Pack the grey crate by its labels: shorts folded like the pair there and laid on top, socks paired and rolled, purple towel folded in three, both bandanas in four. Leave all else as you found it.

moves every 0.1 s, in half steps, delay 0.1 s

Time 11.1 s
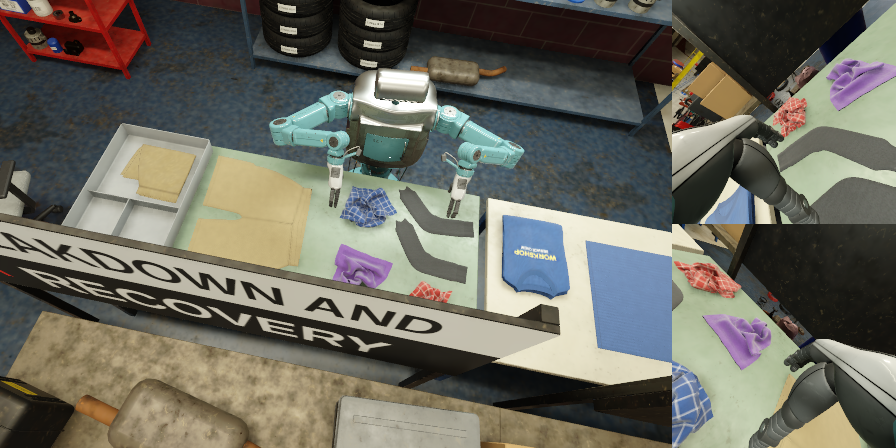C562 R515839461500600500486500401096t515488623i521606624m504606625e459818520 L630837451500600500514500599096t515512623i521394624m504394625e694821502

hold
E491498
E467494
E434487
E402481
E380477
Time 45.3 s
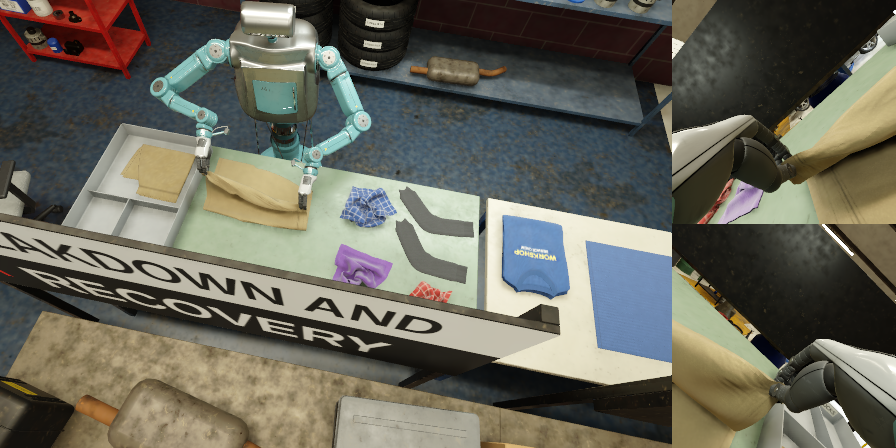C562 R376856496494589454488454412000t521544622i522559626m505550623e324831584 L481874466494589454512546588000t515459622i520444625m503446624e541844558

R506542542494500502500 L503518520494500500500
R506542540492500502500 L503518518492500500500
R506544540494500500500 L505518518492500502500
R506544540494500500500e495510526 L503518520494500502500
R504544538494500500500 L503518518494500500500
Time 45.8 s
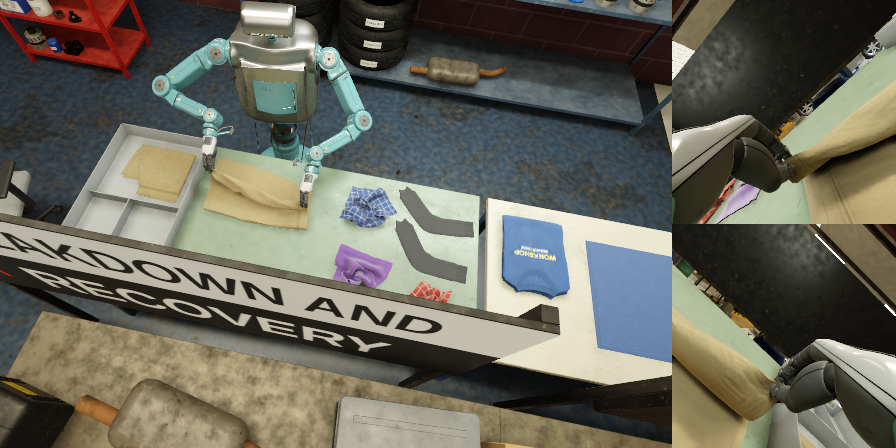C562 R378867507493586449489448415000t521544622i522559626m505550623e322836593 L482879471493586449511552585000t515459622i520444625m503446624e543849564

R504544536496500500500 L503518516494500500500
R506546536496500500500 L503518516
R506546536494500502500 L503518518496500500500
R504548534 L501520516494500500500
R502546532496502500500 L501518516494500500500
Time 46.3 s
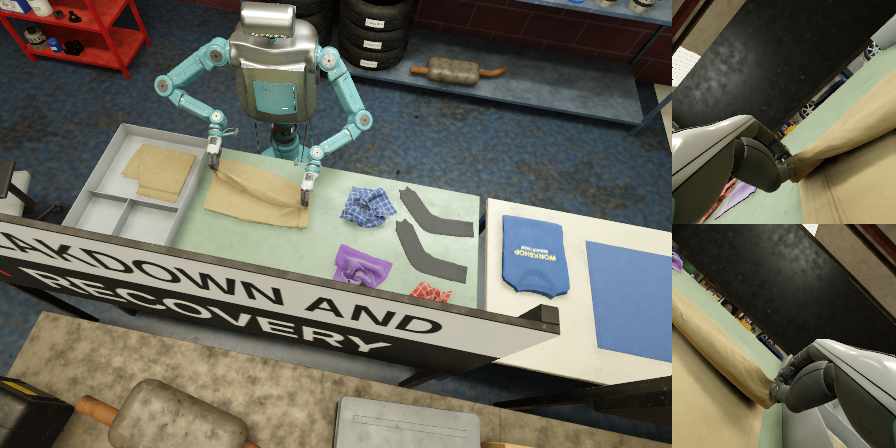C562 R379879517493583444489444418000t521544622i522559626m505550623e322839600 L482884475492583445511556582000t515459622i520444625m503446624e544853569

R501540526496502500500 L501514512496500500500
R503530520496500500500 L502510508
hold
R500504502
R500500500
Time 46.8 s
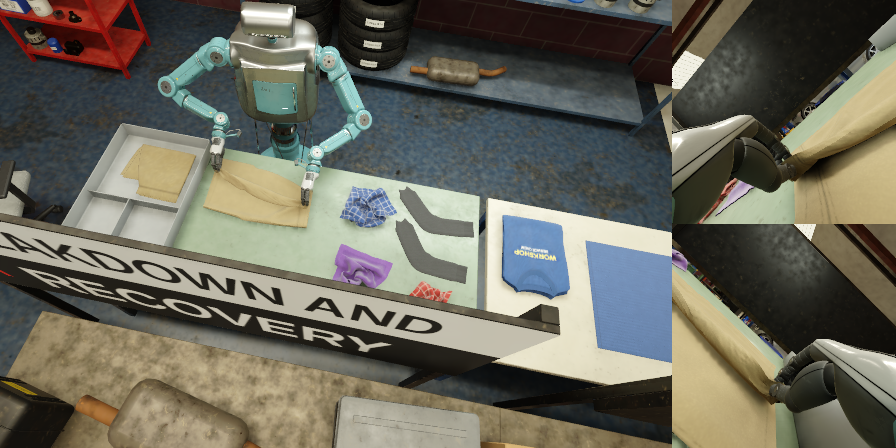C562 R379887521492581442489442419000t521544622i522559626m505550623e324843605 L482886477492582443511558581000t515459622i520444625m503446624e544855573

L500502500
hold
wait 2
R500502508498500500500 L502502508496500502500
R503504518496500502500 L503504516494500502500
R503506524494500502500 L503506522494500500500e507506520
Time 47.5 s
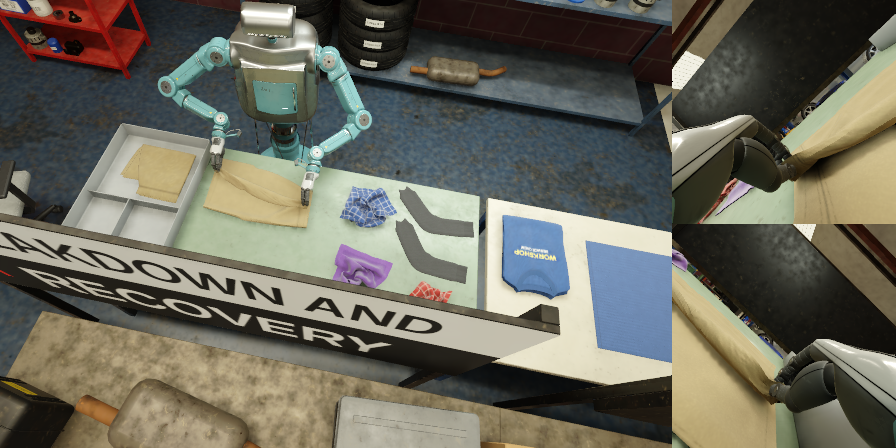C562 R379887522492581442489441420000t521544622i522559626m505550623e324843605 L482887478492581442511558580000t515459622i520444625m503446624e544856574

R503506520 L503506520494498500500e505504518
R501504512498500500500
R500502504 L500502504498500500500
hold
hold
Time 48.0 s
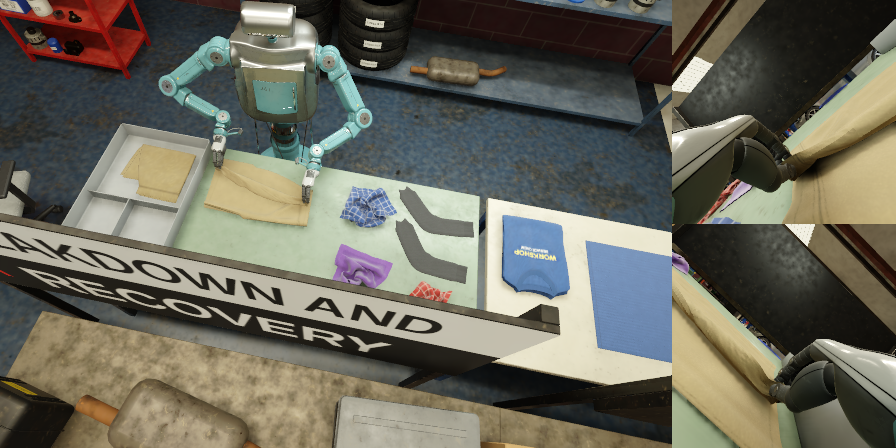C562 R380888526492579439490439422000t521544622i522559626m505550623e324843607 L483888481492579439510562578000t515459622i520444625m503446624e545857577

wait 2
Rt499527486i498475489m499495497 Lt504472486i499522490m501509495
Rt497515493i498484493m499501499 Lt502484493i500513494m501504497
Rt495497500i500497497m499509501 Lt500501500i500501499m501496500
Rt495487502i501503499m500512502 Lt499510502i499494500m501492501
Rt494485503m500512503 Lt499511502i499494500m501492501
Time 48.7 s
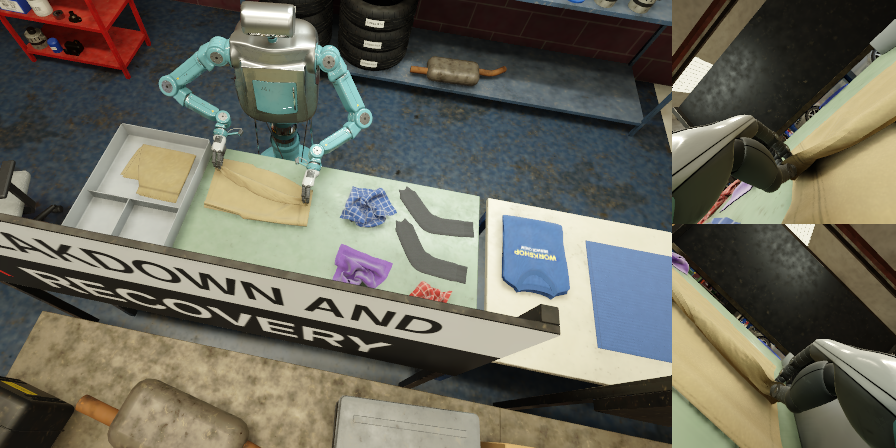C562 R380888526492579439490439422000t520543622i521560625m504554623e324843607 L483888481492579439510562578002t516460623i521442625m504443624e545857577

Rt495487502i500504501m500508502 Lt500510502i500494501m500494501
Rt498495501m500502501 Lt500504500i500498500m500498500
Rt500500499i500501500 Lt500501500m500501500
Rt501502500i500499500 Lt500499500i500501500
Ri500499500 Lt500499500m500501500
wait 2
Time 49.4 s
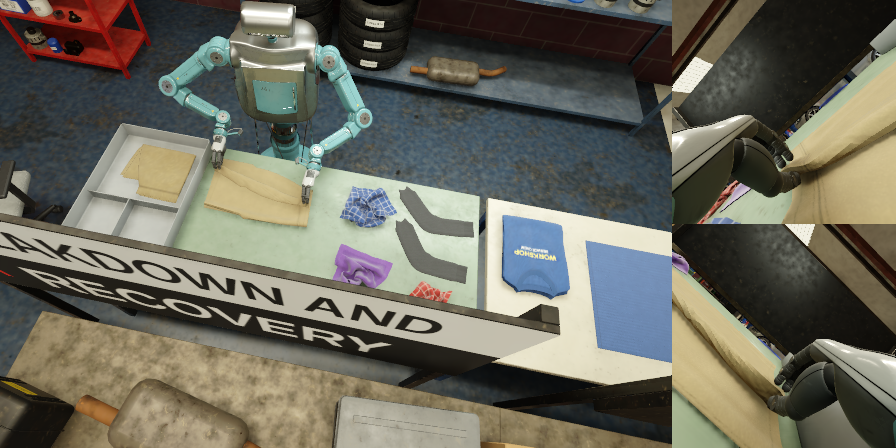C562 R380888526492579439490439422016t515531625i521562626m504563626e324843607 L483888481492579439510562578017t515469624i521437625m504438625e545857577

R500500508i500501500 L502502506
R503500514t500499500i500502500m500501500 L503502514t500501500i500499500m500499500
R505500524 L503500522
R505502530t500498500m500502500 L505500528t500502500i500498500m500498500
R504502532i500501500e496496508 L506500532
R504502532t500498500i500501500e496496508 L506502534502500500500t500502500i500498500m500498500
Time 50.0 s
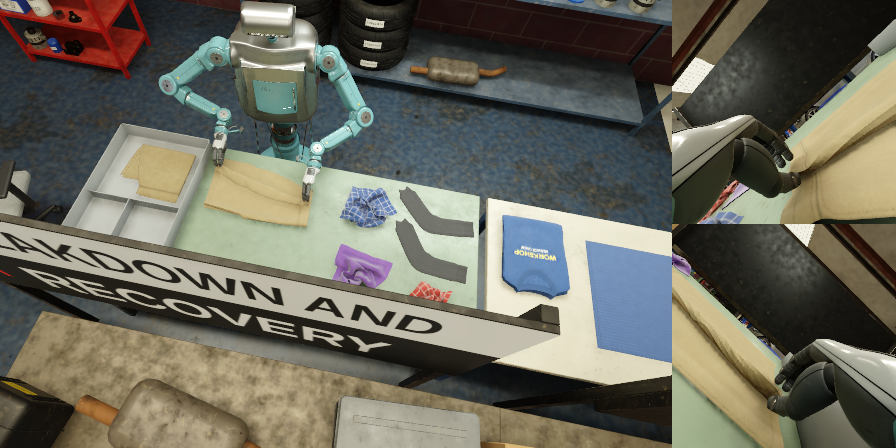C562 R381888530492579439490439422019t515530625i521564626m504564626e324843610 L484888485492579439510562578018t515470624i521436625m504437625e547857580

R504498532i500502500m500501500e496496510 L506500532
R506500532t500498500m500501500 L506500532t500502500i500498500m500498500
R505500530i500502500m500502500 L504498532
R503500530 L504500532t500502500i500498500m500498500
R503498530t501498500i500502500m500502500 L503498530
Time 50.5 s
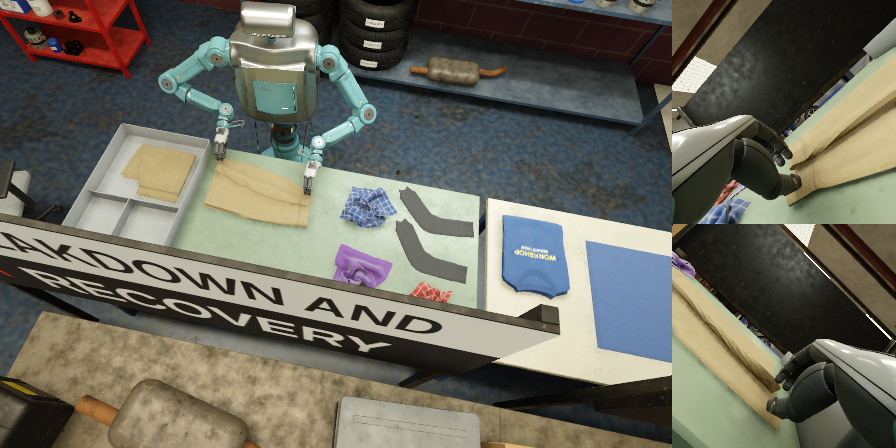C562 R382888538492579439490439422023t515528625i521566626m504566626e323842612 L485888494492579439510561578023t515473624i521434625m504434625e551857586

R503496530 L505498530t500502500i500498500m500498500
R505496530t500498500i500502500m500502500 L506496532m500498500
R503498530 L504496532t500502500i500498500m500498500e515490515
R503498524t500499500 L503498526i500499500e512492509
R503498516 L503498518
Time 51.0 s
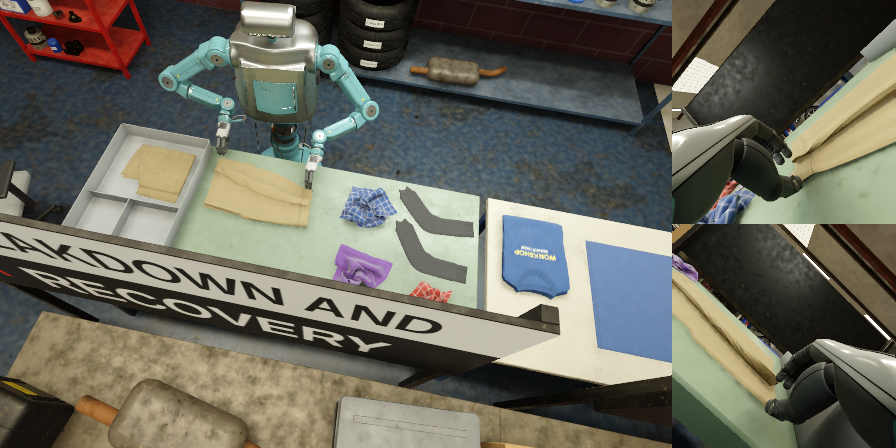C562 R383887546492579439490439422028t515525625i521569626m504569626e322841616 L486887502492579439510561578028t515475624i521431625m504431625e554856591

R502498508
hold
L500500500
hold
hold
R499494482504502498500t500497500i500502500m500502500 L494492492506502498500t501502500i500498500m500498500
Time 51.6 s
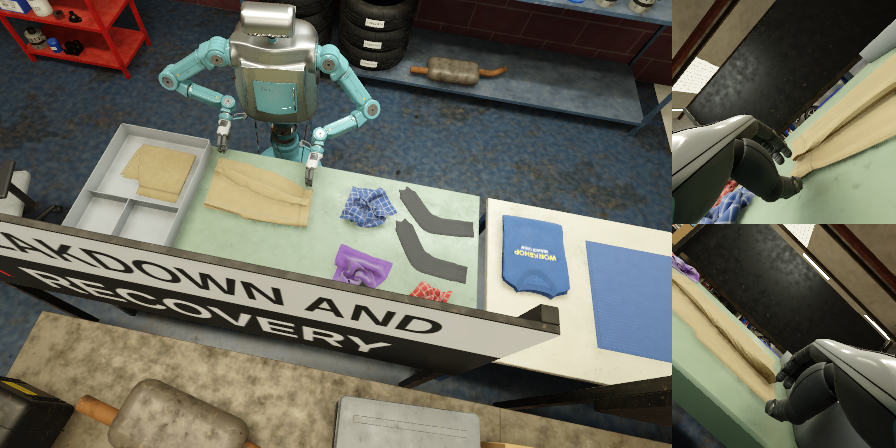C562 R383887549492579439490439422029t515525625i521569626m504569626e322841617 L486887505492579439510561578030t514476624i521431625m504431625e555855592

R498486464510504498500t500498500 L487484485512504497500
R501478442518506497500t500494500i500506500m500506500 L479474475518506497500t500506500i500494500m500494500
R503472432524508495500t500499500i500501500m500501500 L471470471522508497500t500502500i500498500m500498500
R505472430526508495500t500494500i500506500m500506500e513512439 L466468470526508495500t500507500i500494500m500494500
R507478434526508495500t500499500i500501500m500501500e519514435 L468474470526508495500t500502500i500498500m500498500
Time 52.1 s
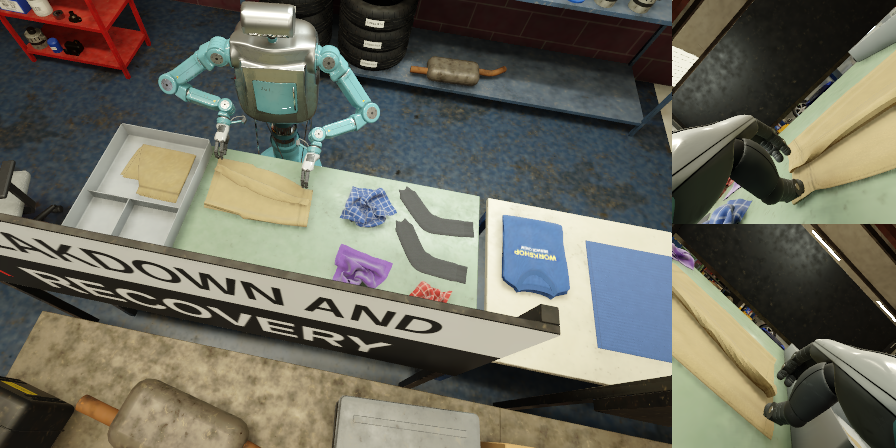C562 R383882537491587452484451415037t515521625i521573626m504573626e323843610 L481882500491587452516549586038t515480624i521426626m504426625e554853583

R511484441526508493500t500493500i500506500m500506500e525516437 L469482472526510495500t500507500i500493500m500493500
R514490449526510493500t500499500i500501500m500501500e529518441 L467490476526510495500t500502500i500499500m500499500
R518496455526508493500t500494500i500506500m500506500 L465496478526508493500t500507500i500494500m500494500
R524500459526508493500t500499500i500501500m500501500 L463500480526508493500t500502500i500499500m500499500
R528500461526508491500t500494500i500506500m500506500 L461502482526508493500t500507500i500493500m500493500
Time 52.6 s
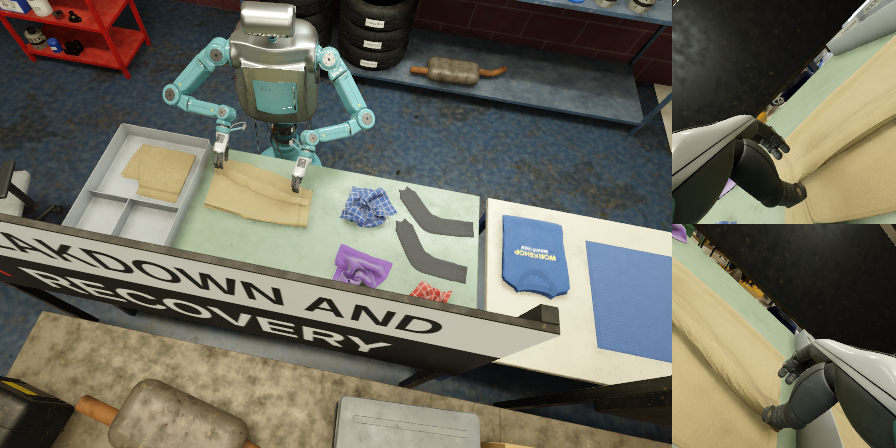C562 R387880523494596474475473407049t515515625i521579626m504579626e330847594 L473879494494596474525527593052t515487624i521420626m504420626e547848567

R530500462526508491500t500498500i500501500m500501500 L461502482526508493500t500501500i500498500m500498500
R530502464526508493500t500493500i500506500m500506500 L461502482526508491500t500506500i500493500m500493500
R528502469524508493500t500498500i500501500m500501500 L461504482526510491500t500502500i500498500m500498500
R525502469524510491500t501493500i500507500m500507500 L463506482526510493500t500507500i500493500m500493500
R517504471524508491500t501498500i500502500m500503500 L467508482524508493500t500503500i500498500m500498500
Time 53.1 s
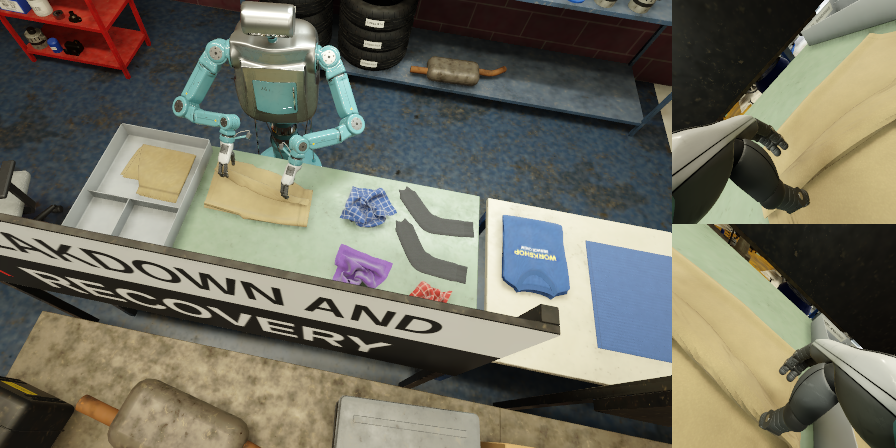C562 R395880515500600497466497406059t515510625i521584626m504584626e343851579 L463880490500600498534502594063t515492624i521414626m504414626e534844554

R507512474526506491500t500493500i500507500m500508500 L469514477524506491500t500508500i500493500m500493500
R501520478524504491500t500497500i500503500m500503500 L471522475524504491500t501503500i500498500m500498500
R497524482520502491500t500492499i500508499m500508499 L477524479520502493500t501508500i500493500m500493500
R497524486514500493500t500490499i500510499m500509499 L485524485514500495500t500507500i500493500m500493500
R498514494508500498500 L494514492508498498500
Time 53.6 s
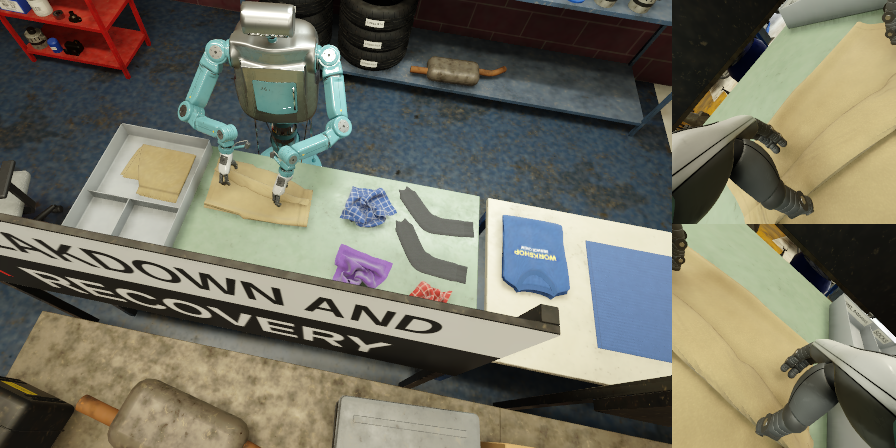C562 R397884510508598518463520409076t515502625i521592625m504593625e350851572 L456885485508598518537480591080t515501625i521405626m504406626e518839545

Lt500503500
R500500500t500498500
hold
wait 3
R500502500 L500502500
L500504500
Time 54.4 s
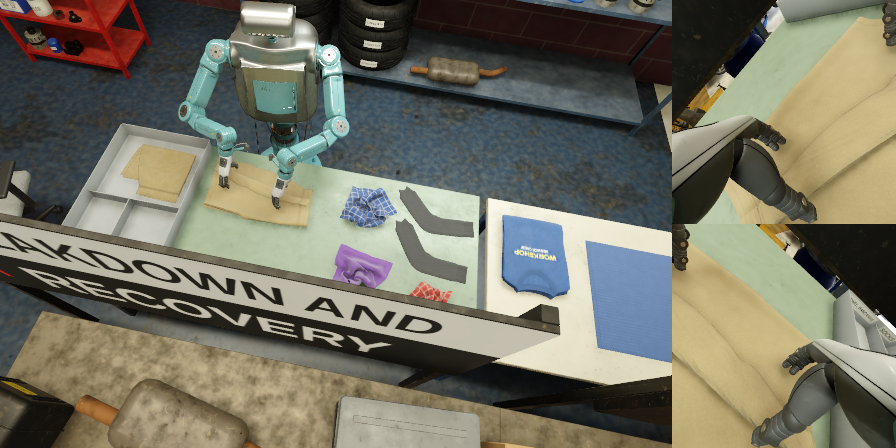C562 R397886509509598520463522410090t515494624i522599625m504599625e350851571 L455886485508598520536478591089t515506625i521401626m504401626e516838544

R500502500 L500504500
R500502500 L500504500
R500504500
L500504500
R500502500
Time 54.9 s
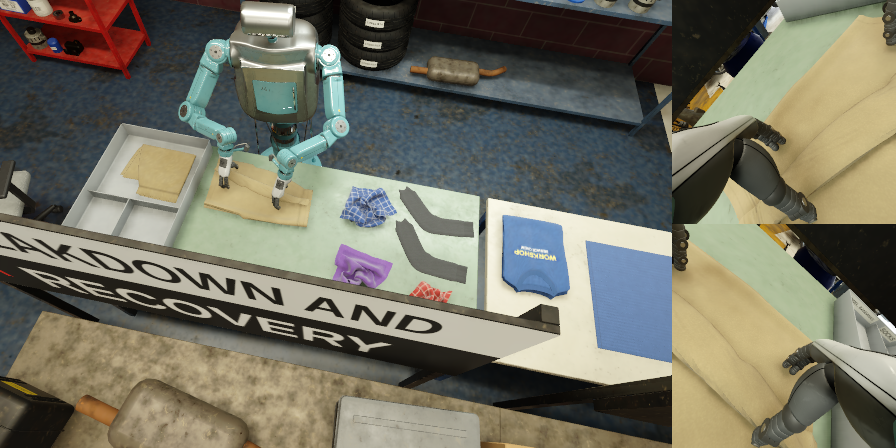C562 R396886509508598520463522410090t515494624i522599625m504599625e350852572 L455887485508598520536478591089t515506625i521401626m504401626e515838545

R500502500 L500504500
R500504500
L500502500
hold
hold
R502504506 L502504506
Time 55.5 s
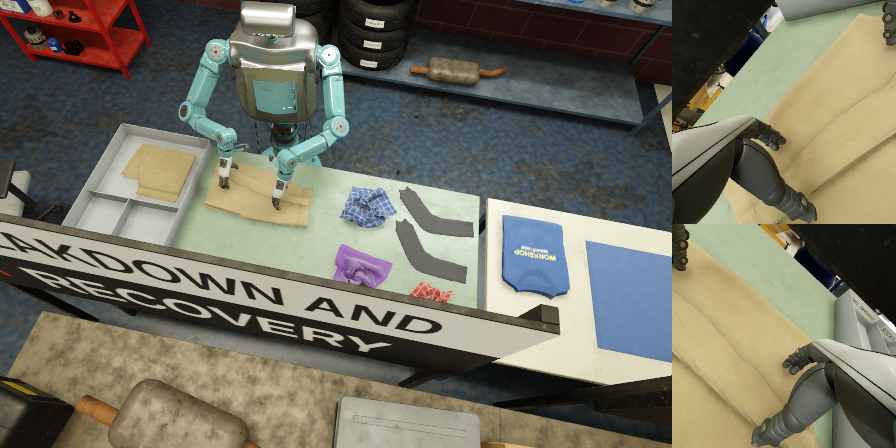C562 R396887509508598520463522410090t515494624i522599625m504599625e350852572 L455887485508598520536478591089t515506625i521401626m504401626e515839545

R505508512 L505506512
R507506520 L509504520
R509502524 L509502524
R511502527 L511500527
R511502527 L511500527
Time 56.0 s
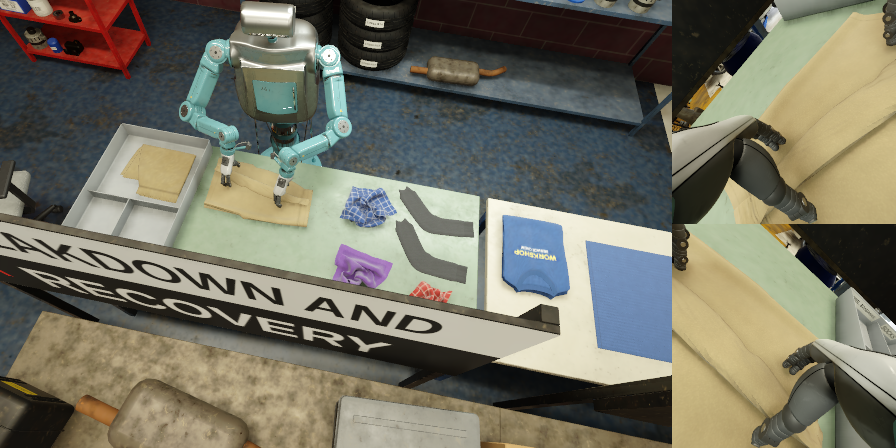C562 R398888513509598520463521410090t515494624i522599625m504599625e350853574 L457888489508598520536478591089t515506625i521401626m504401626e518841546

R511500527 L511500527
R511500529 L511502529
R511500529 L513502529
R513500529 L513500529
R513500529 L513500529
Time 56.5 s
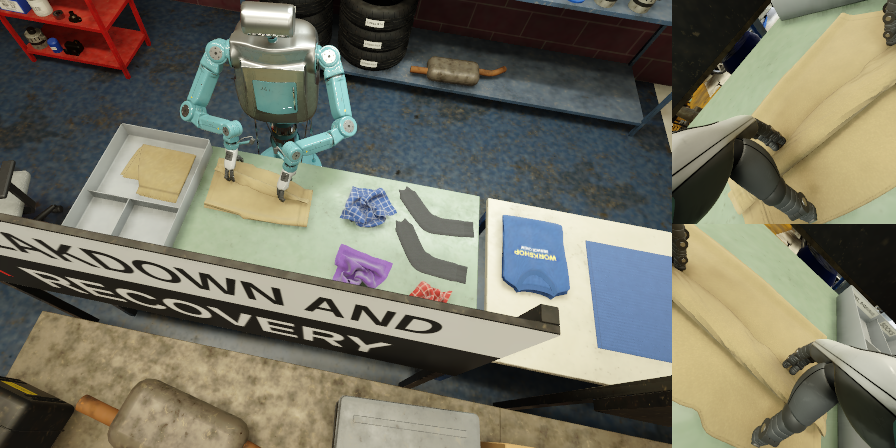C562 R401888521508598520463521410090t515494624i522599625m504599625e350855577 L460888497508598520536478591089t515506625i521401626m504401626e525843550

R514500531 L512500531
R514500531 L512500531
R514500531 L512500531
R511502527 L511500525
R507500520 L509500520
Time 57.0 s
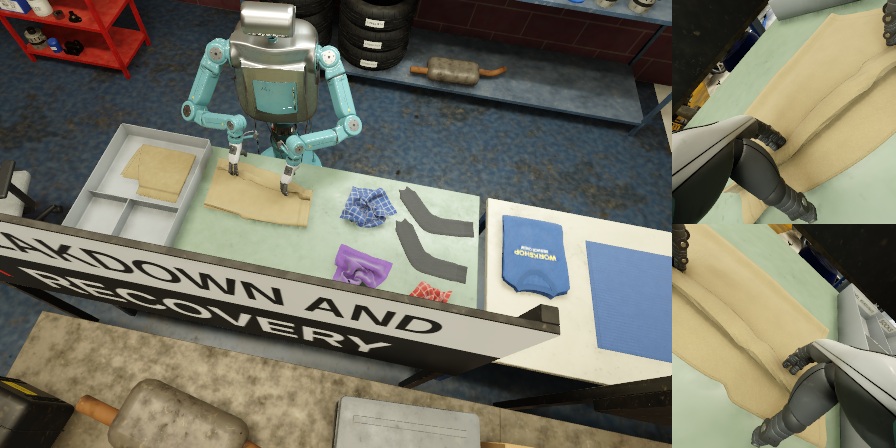C562 R405888529508598520463521410090t515494624i522599625m504599625e351858580 L463888505508598520536478591089t515506625i521401626m504401626e531845554

R504500510
hold
L500500500
hold
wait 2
R502500506 L502500506
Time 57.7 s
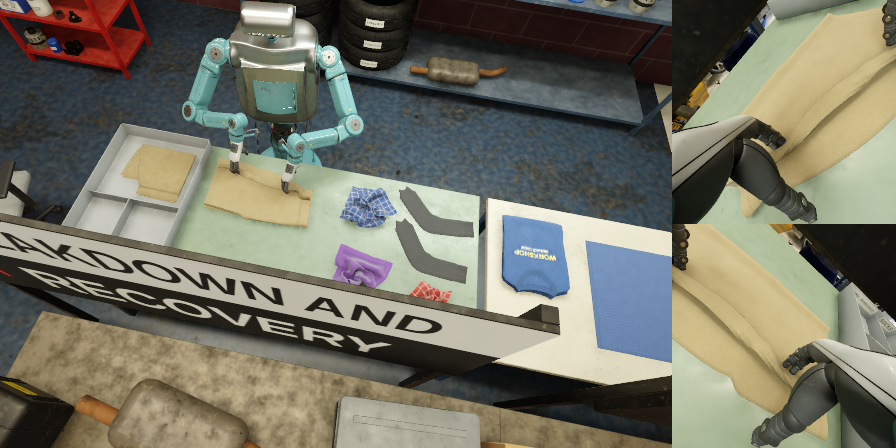C562 R405888531508598520463522410090t515494624i522600625m504599625e351858581 L464888507508598520536478591089t515506625i521401626m504401626e532846555

R505500514 L505500514
R509500522 L509500522
R511500525 L511500525
R511502527 L513500529
R511502529e500504506 L511500529
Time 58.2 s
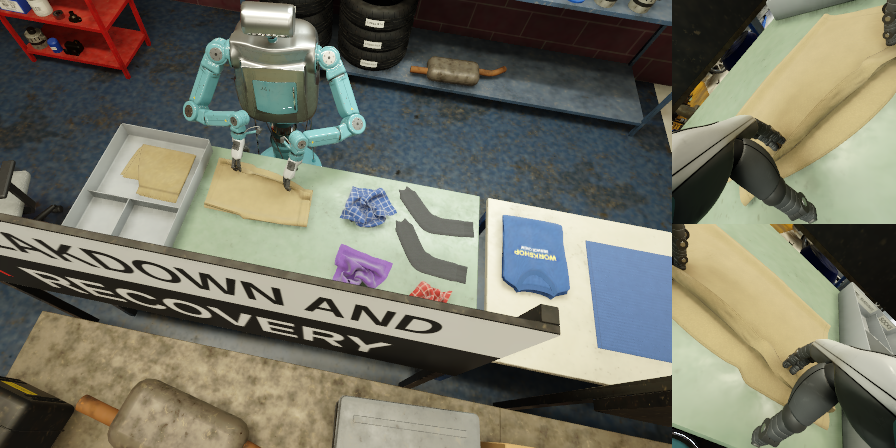C562 R407888536509598520463521410090t515494624i521600625m504599625e352859582 L466888512508598520536478591090t515506625i521401626m504401626e535847557

R511500529 L511500529
R511500529i500500501m501500501 L511502529
R513502529 L513500529e521496511
R513502529e498498498 L513500529
R511500527i499499500m500498500e487484481 L511500529
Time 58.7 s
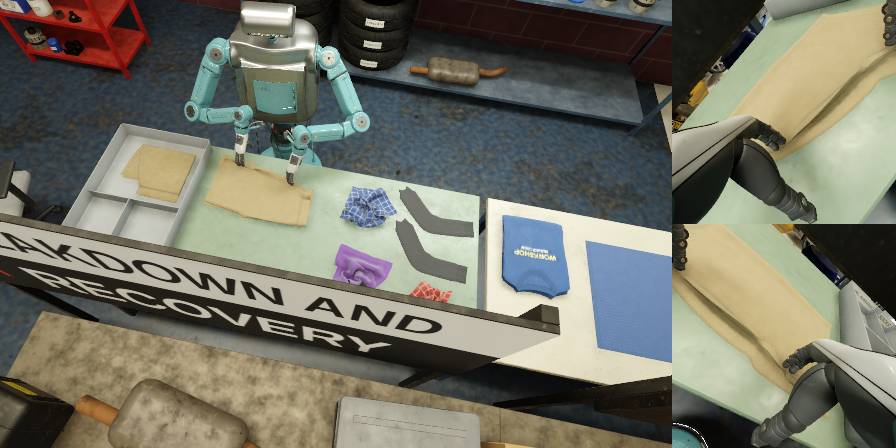C562 R411888543509598520463521409091t515494624i521600626m505601626e352861584 L469888519508598520536478591090t515506625i521401626m504401626e540847561

R511500527i499498500e482474469 L511502529
R511502527e484470467 L511500529
R511500527m499499500e486470467 L511500529
R509500524i500501500e493476472 L509500524
R507500516e497484480 L507500516
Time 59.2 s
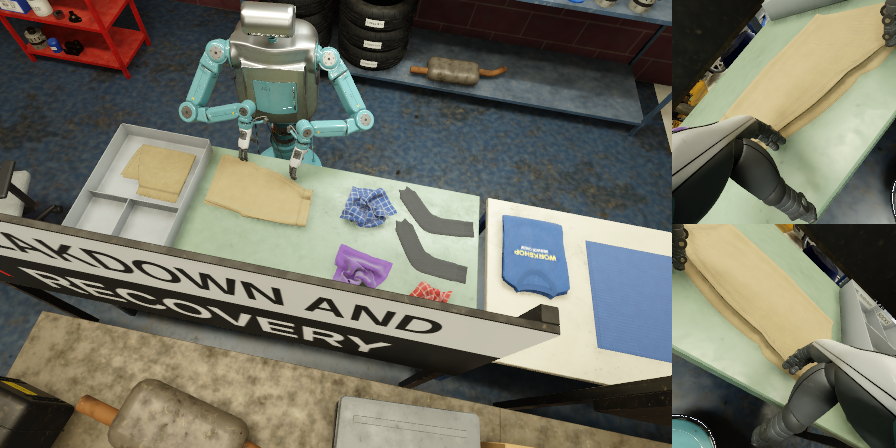C562 R414888551508598519463521409089t515494624i521598626m504599625e349855577 L472888527508598520536478591090t515506625i521401626m504401626e545847565

R502500508m500501500e498492490 L504500510
R500500502e498496496
L500500500
hold
hold
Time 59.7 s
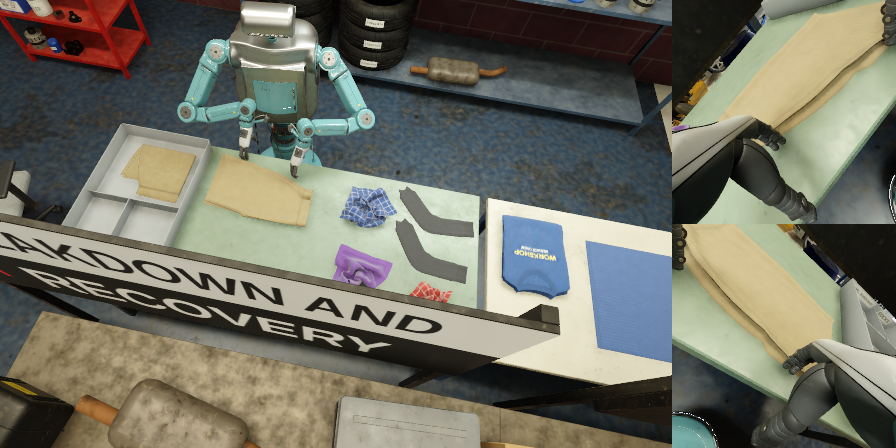C562 R414889552508598520463522410090t515494624i521599626m504600625e349853574 L473888529508598520536478591090t515506625i521401626m504401626e547847566

R498494492 L502488496
R495488482 L504474492
R489482471 L507460486
R484478465 L509452480
R482478461e483470479 L511456473
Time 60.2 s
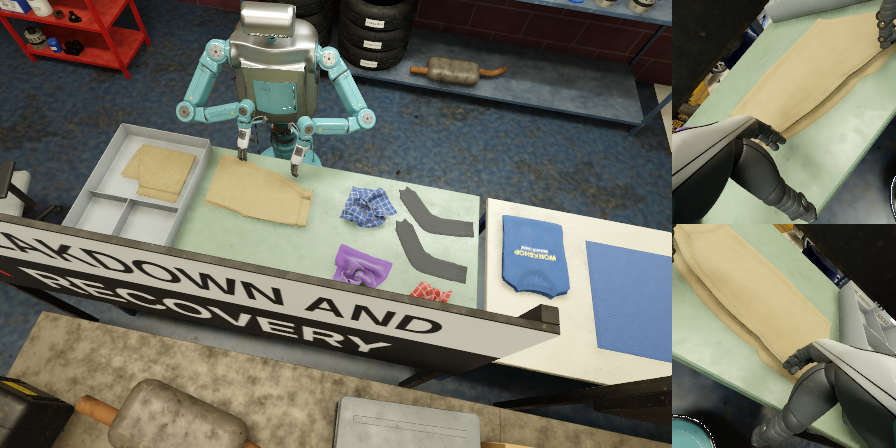C562 R412886548509598520463522410090t515494624i521599626m504600625e348851573 L474882527508598520536478591090t515506625i521401626m504401626e547846564

R482480461e479460475 L511468469
R482482463496498500500e481464481 L512480465500494500500
R482482465494498502500e484474491 L512488463500490500500
R478484467494498502500 L514492457500486500500
R478486467494496502500 L514496449500484500500
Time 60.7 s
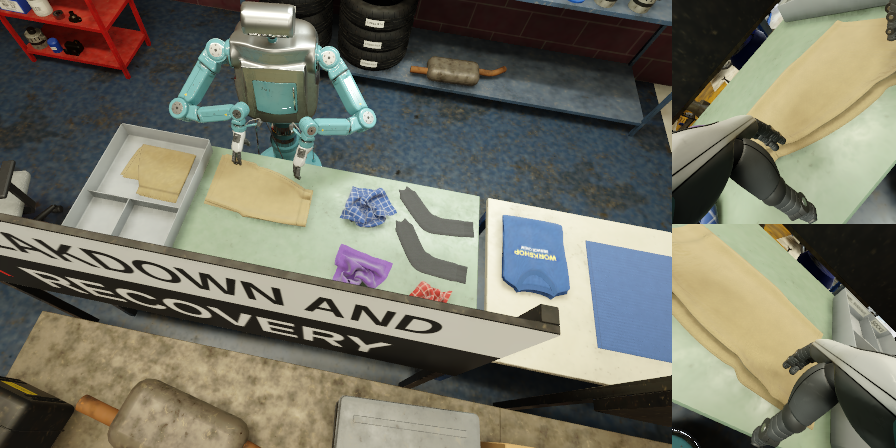C562 R408881538507598518464519409090t515494624i521599626m504600625e343843569 L477876518507598521532478592090t515506625i521401626m504401626e547842560

R478488467492496502500 L513498445500484500500
R476488467492498504500 L513496445498486500500
R474486467492498504500 L513496445498484500500
R474486465492496502500t500503500i500498500m500497500 L511498447500484500500
R474486465492496502500t500505501m500499500 L510500449500488498500
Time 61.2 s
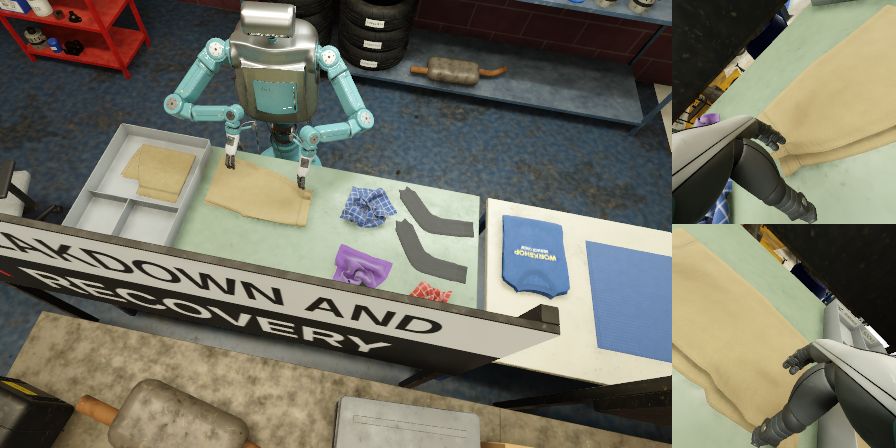C562 R401877529504599511466512407090t515494624i521599626m504600625e339839569 L481875504504598522518478596090t515506625i521401626m504401626e543840557

R474484467492496502500t500514502i500493501m500496500 L510504451498492498500
R472482465492496502500t500504500i501497500m500496500 L508508452
R470480465490496502500t500505500i501495500m500493500 L506514452
R470480465490496502500t500504499i500492499m500490500 L504520456
R470478465492496502500t500505500i500497500m500497500 L502524464
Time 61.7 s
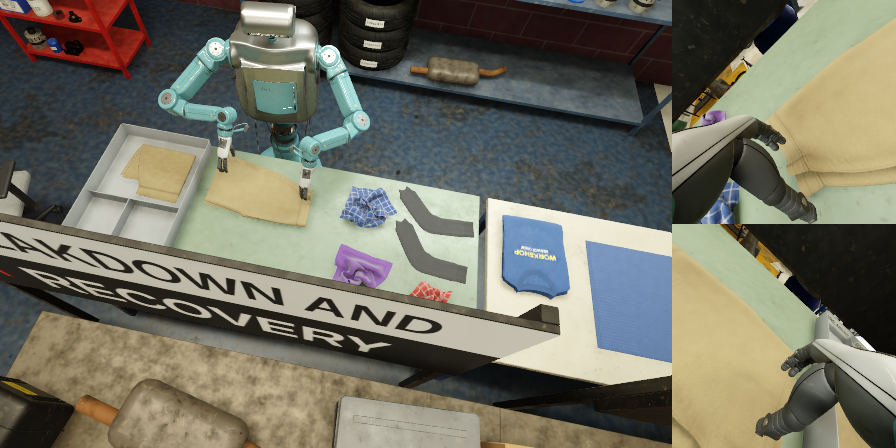C562 R394873520502600504470504405074t515504625i521592626m504593625e334834570 L483877491503598522513478597090t515506625i521401626m504401626e539838552

R472476463494494502500t500498500i500501500m500499500 L501528478
R472474461496494502500t500502500i500498500m500496500 L500534490
R474474463498492500500t500505500i500491500 L500538496500500500500
R474474465498492500500t500509500i500490500m500490500e486474501 L500536500
R479480473t500508500i500496500m500495500 L501524512
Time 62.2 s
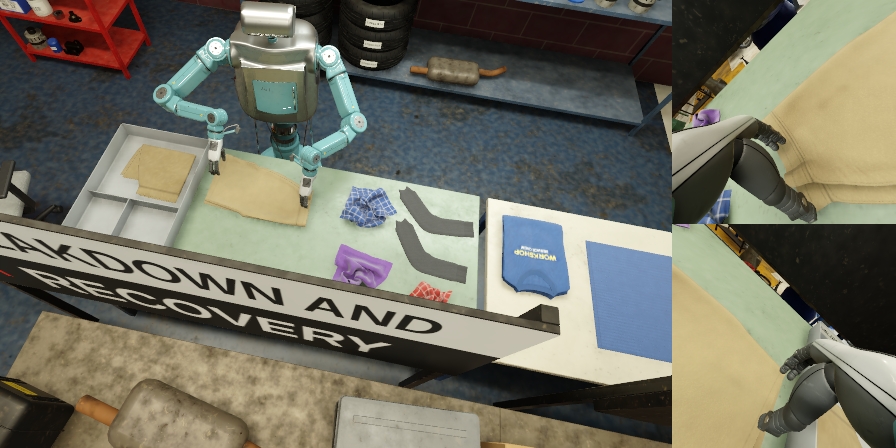C562 R387866510500600500475500403060t515509625i521584626m504585625e331829571 L483885486503598522513478597090t515506625i521401626m504401626e535840552

R483484479t500502500i500496500m500495500 L503512526e519504513
R487488485t500502500i500496500m500496500 L506504544
R489490487t500503500i500495500m500496500 L509502558
R490492491 L507504562
R492494492t500508499i500493499m500496499 L507502556
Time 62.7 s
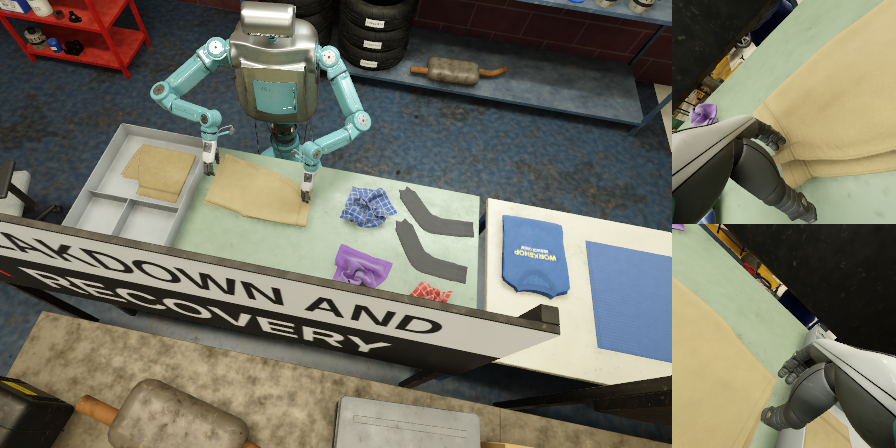C562 R383862505500600500476500403047t515516625i521577626m504577625e329825571 L484888497503598521513479597090t515506625i521401626m504401626e541842557

R494494494t500501500i500499500m500499500 L507500554
R496496496i500501500 L507500552
R496496496t500498500 L507502552
R496496498 L504500548
L506500540
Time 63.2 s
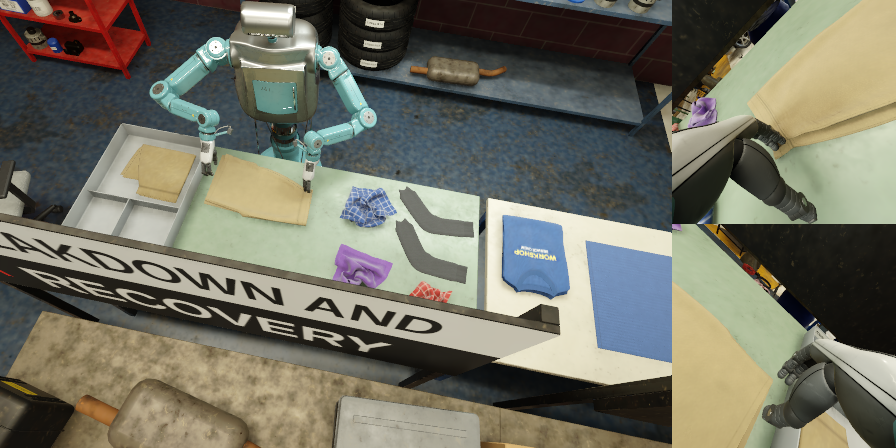C562 R381861503500600500476500403043t515518625i521576626m504576625e329824571 L486888511503598521513479597090t515506625i521401626m504401626e548844564

L503500530
L501500516
hold
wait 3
R500500498
L500498500t500499500i500501500m500501500
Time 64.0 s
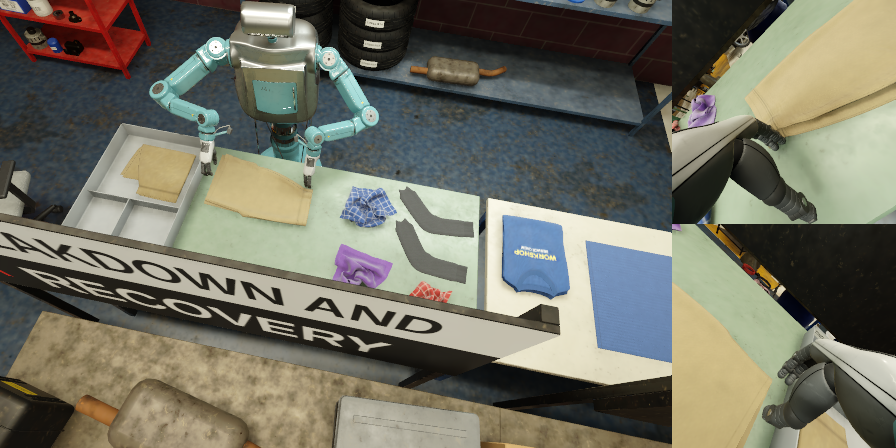C562 R381861503500600500476500403043t515518625i521576626m504576625e328824571 L486888516503598522513478597090t515506625i521401626m504401626e550845567

R500500500 L500484496498504502500t500498501m501500500
L498464492494508502500t500488502i499507501m500504500
L495446486490514502500t500497500i500502500
L493436480488520503500t500493499i500507500m500509500e511470481
L491438478488524505500t500496498i500508499m500511500
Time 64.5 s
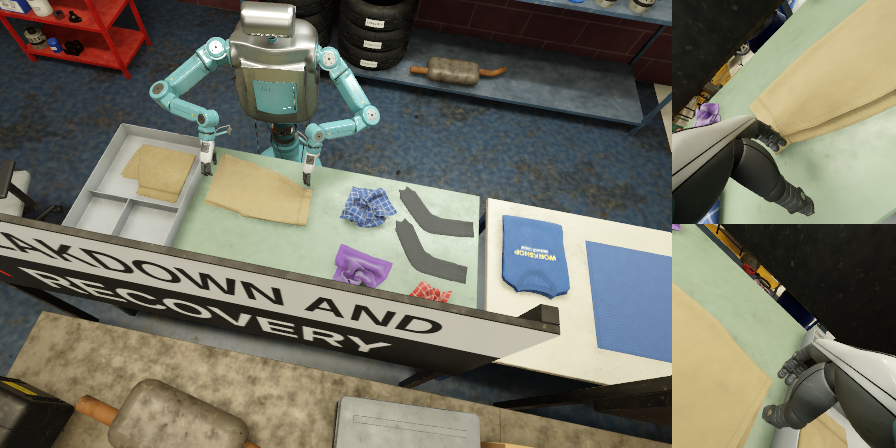C562 R381861503500600500476500403043t515518625i521576626m504576625e328824571 L486882514503598517519482597078t515498626i521406626m504404626e551843566

L491444476490524504500t500493499i500508499m500511500
L493450474490524504500t500491499i500509499m500506499
L491454470490526504500t500495500i500505500m500505500
L490462468490526504500t500492500i500505500m500505500
L490470468490524504500t500496500i500505500m500505500
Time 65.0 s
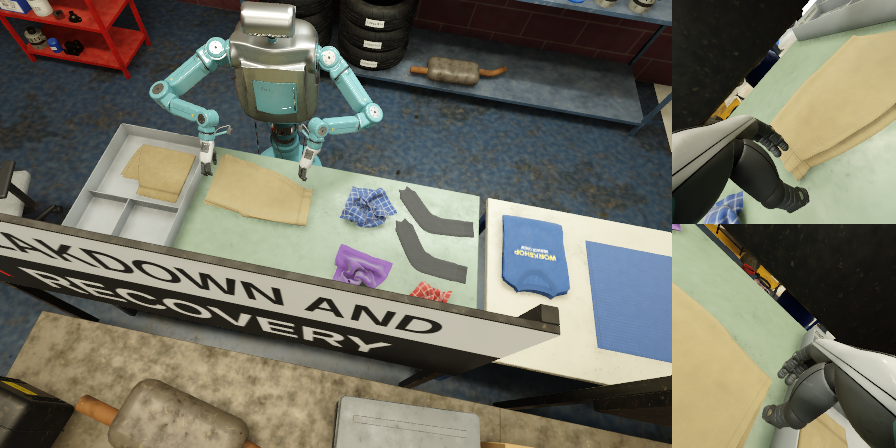C562 R381861503500600500476500403043t515518625i521576626m504576625e328824571 L483867507502600507541493591057t515490624i521417625m504416625e553836562

L493480474490520504500t500496500i500505500m500505500
L495490480492516504500t500497500i500505500m500505500
L497496488t500496500i500504500m500504500
Lt500496500
L500500500500500500500t500494499i500504499m500502499
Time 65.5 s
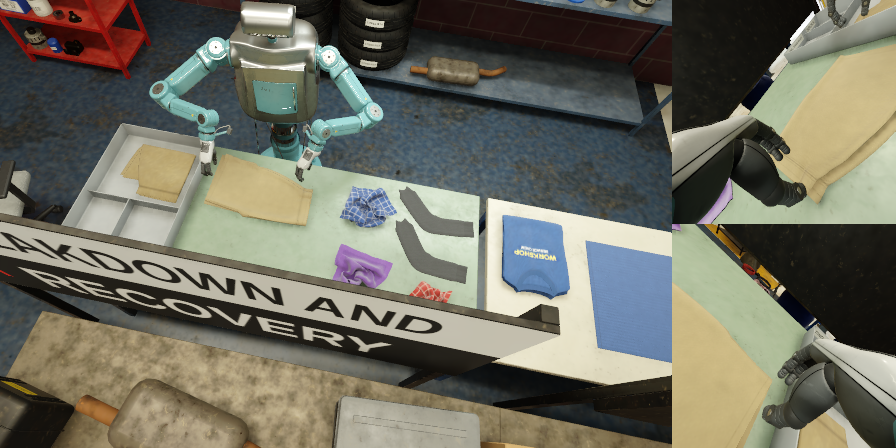C562 R381861503500600500476500403043t515518625i521576626m504576625e328824571 L482862501500600500555500583044t515484624i521424625m504424625e553834560

Lt500499500i500501500m500501500
Lt500495500i500503500m500502500
L500500500t500501501i500499501m500500501 B500502498
Lt500501500 B500507492
Li500498500m500499500 B500514484
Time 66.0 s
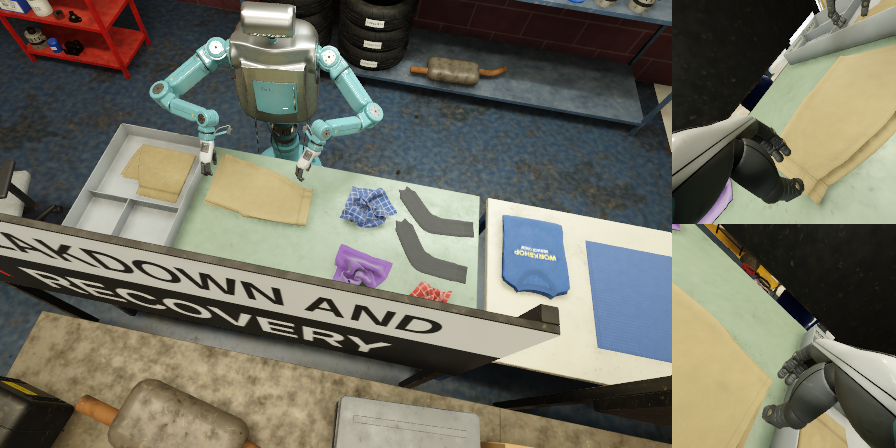C562 R381861503500600500476500403043t515518625i521576626m504576625e329824571 L481862500500600500556500583037t515479624i521427625m504426625e553834560

B500523474
B501532465
B502539457
B502545449
B502551442
